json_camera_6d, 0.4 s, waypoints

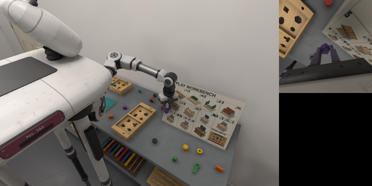R 177 103 989, 3 80 60, 96 -19 21, 28. Base. Camera 1651, -3 -80 -61
{"arm": {"position": [0.177, 0.103, 0.989], "rotation": [-0.277, -0.571, 0.773, 0.960, -0.186, 0.208], "gripper": 0.028}, "base": [0.000, 0.000, 0.000]}

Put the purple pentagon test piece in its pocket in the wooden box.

{"arm": {"position": [0.070, 0.037, 1.080], "rotation": [-0.403, -0.536, 0.742, 0.915, -0.260, 0.310], "gripper": 0.018}, "base": [0.000, 0.000, 0.000]}
